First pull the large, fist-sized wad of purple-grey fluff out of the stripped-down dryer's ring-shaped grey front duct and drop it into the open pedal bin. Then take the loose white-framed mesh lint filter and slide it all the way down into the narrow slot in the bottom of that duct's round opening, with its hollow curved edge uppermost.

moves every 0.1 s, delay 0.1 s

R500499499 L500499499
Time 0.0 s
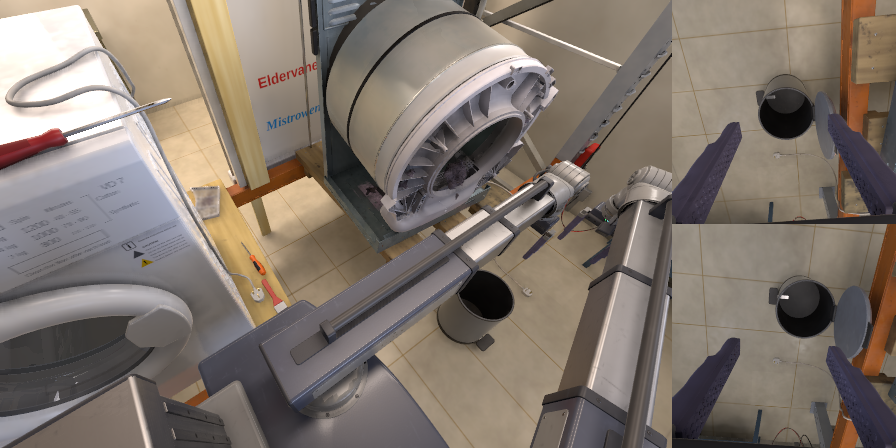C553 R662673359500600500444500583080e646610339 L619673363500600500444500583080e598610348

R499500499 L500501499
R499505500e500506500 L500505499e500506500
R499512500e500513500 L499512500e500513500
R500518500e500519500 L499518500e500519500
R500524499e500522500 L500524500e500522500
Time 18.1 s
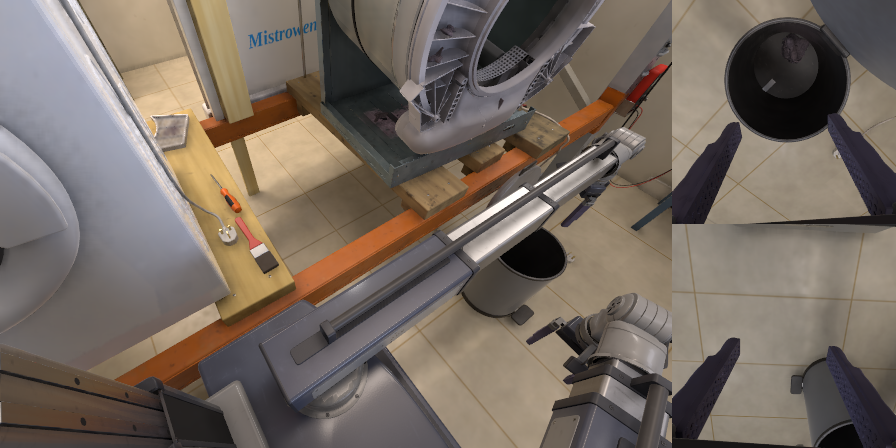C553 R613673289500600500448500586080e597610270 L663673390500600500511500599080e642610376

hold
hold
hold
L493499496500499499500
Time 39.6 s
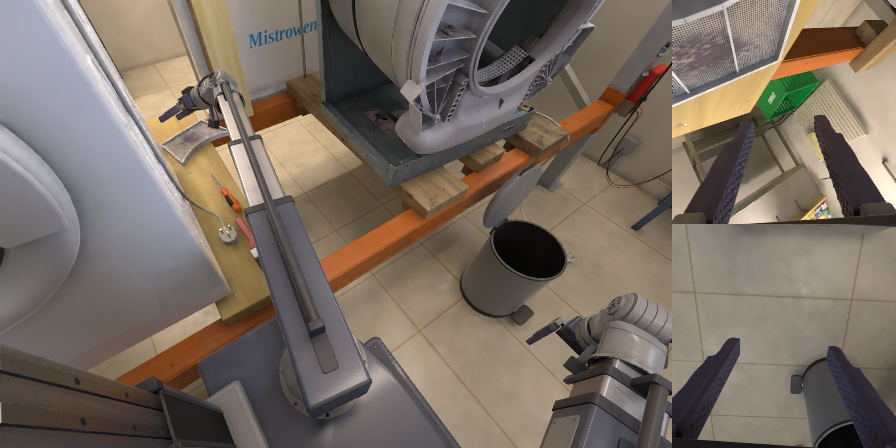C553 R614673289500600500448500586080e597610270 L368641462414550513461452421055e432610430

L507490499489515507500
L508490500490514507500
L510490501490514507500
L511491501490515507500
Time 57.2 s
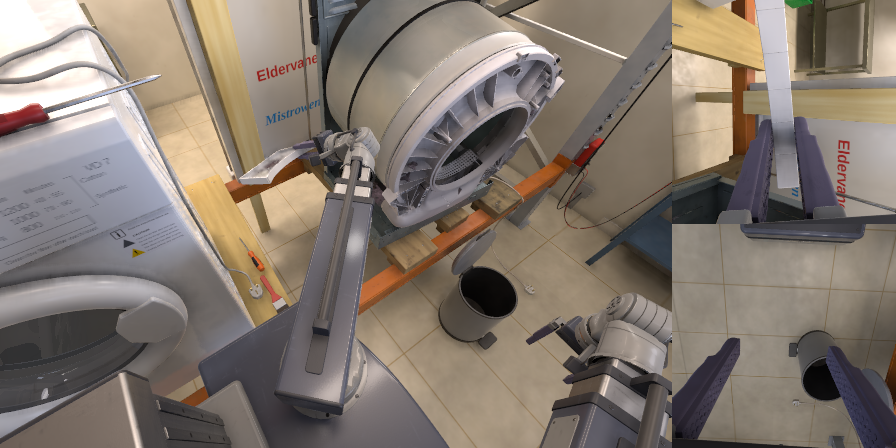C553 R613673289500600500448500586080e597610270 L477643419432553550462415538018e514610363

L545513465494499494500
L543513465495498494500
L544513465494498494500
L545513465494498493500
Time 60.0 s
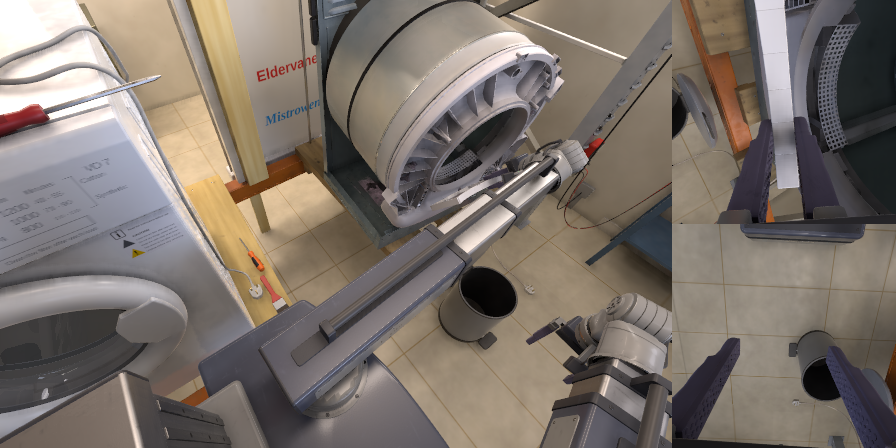C553 R613673289500600500448500586080e597610270 L618662415480583553458444572018e610610367

L540495531504505499500
R500499499 L531496523503504499500
L519497514502502499500
L509497507
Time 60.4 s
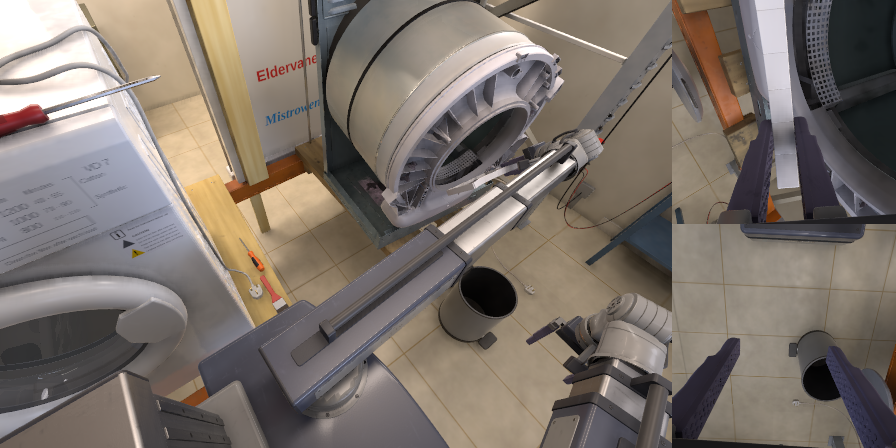C553 R613673289500600500448500586080e596610270 L631661425484581557461442572018e621610374

hold
hold
L499499499500501500500
hold
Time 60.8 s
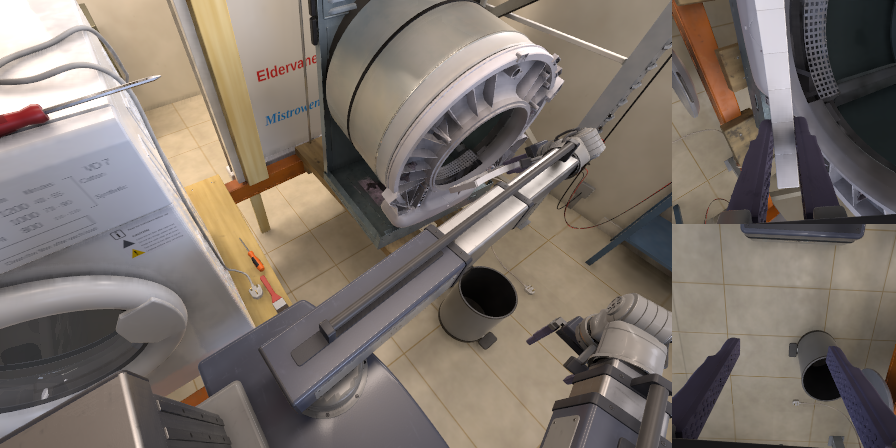C553 R613673289500600500448500586080e597610270 L632661426485581557462442572018e621610375

hold
L496499505500500500507
L493499511
L489499520500501499500
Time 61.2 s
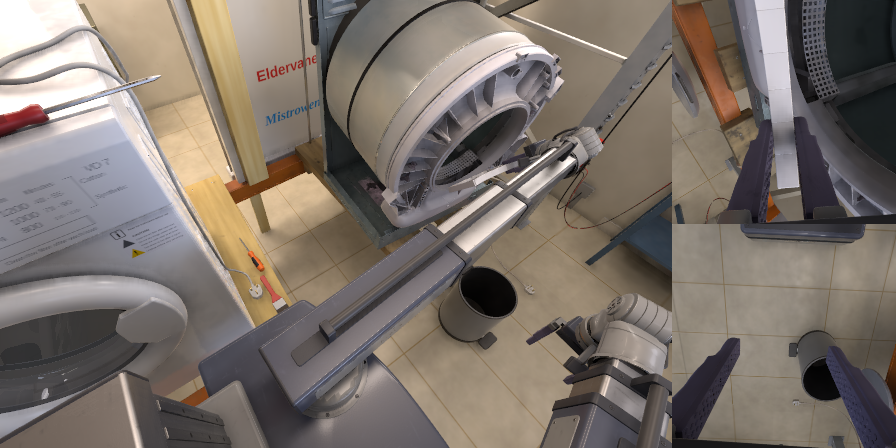C553 R613673289500600500448500586080e597610270 L631661427485581557462442572018e621610375

L487498525501501498500
L486499525500501498500
L489501520499501498500
L492503515497501498500
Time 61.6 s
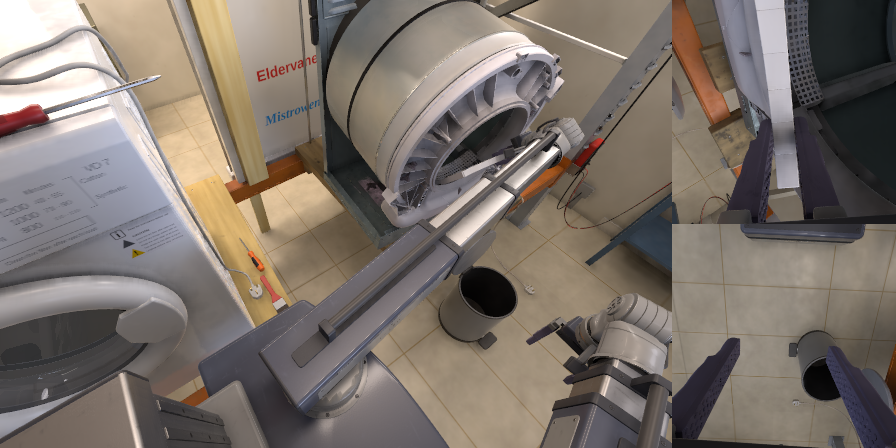C553 R613673289500600500448500586080e597610270 L626661438489581557461444573018e614610385

L494505511495500497500
L495507508494500497500
L495507506494500497500
L496506506494500497500
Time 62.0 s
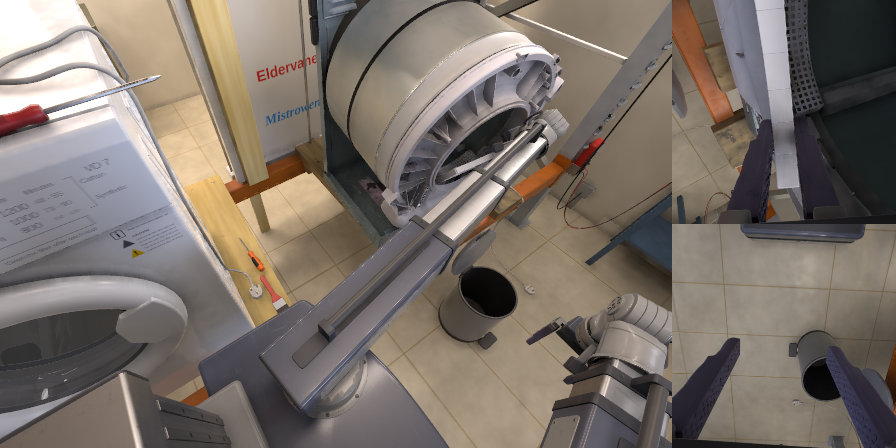C553 R613673289500600500448500586080e597610270 L624664441492585551459450576018e611610391

L496505507495500497500
L495501508498500499500
L495497508501500501500
L493494510504500503500
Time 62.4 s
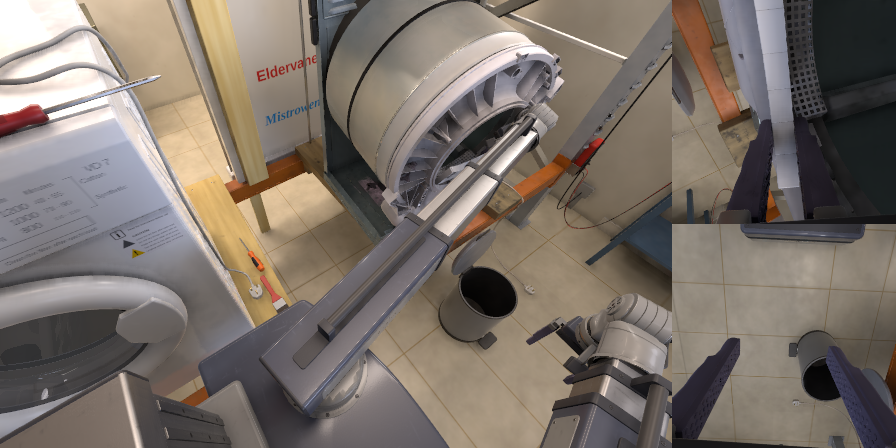C553 R613673289500600500448500586080e597610270 L622666444494588547458456579019e608610397

L492492512506500504500
L492490514508500504507
L492489514508500504507
L493490512508501504507
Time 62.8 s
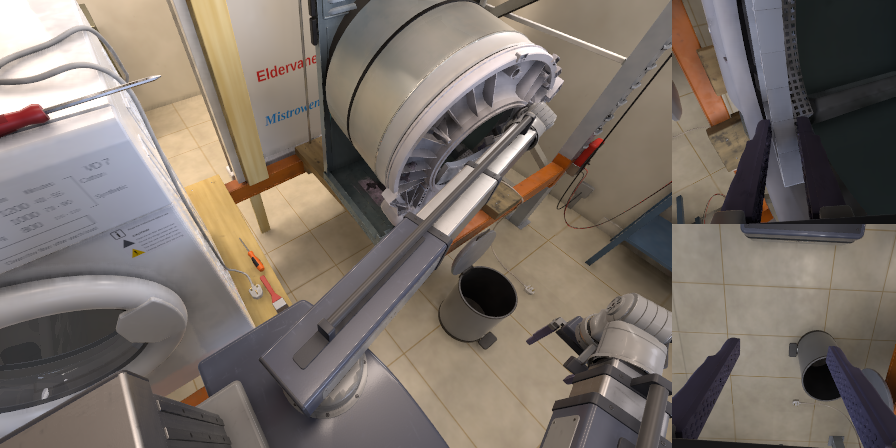C553 R613673289500600500448500586080e597610271 L620664448491586551459451577023e608610398

L494490511507501504500
L496493506505501502507
hold
L499496501502501501507
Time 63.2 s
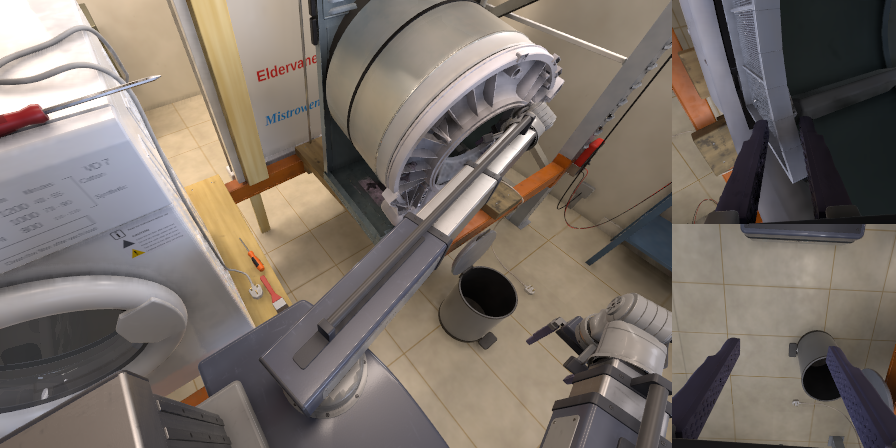C553 R613673289500600500448500586080e597610270 L618662450490583555460446574028e608610398

hold
hold
L499497500501500501500
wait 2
R500501500 L499500500
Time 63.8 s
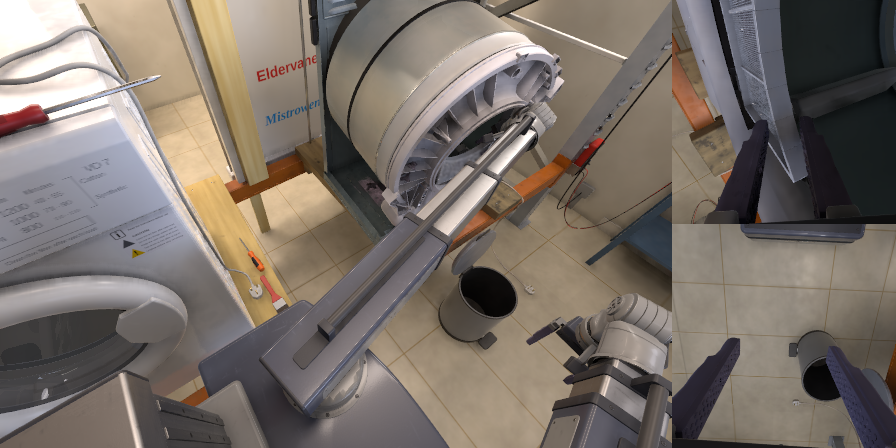C553 R613673289500600500448500586080e597610270 L618662451489582556460445574028e608610398

R500507500e500508500 L499506500e500508499
R499516500e500516500 L500514500e500516499
R499524499e500522500 L500523500e500522501
R500529499e500524500 L500528500e500524503
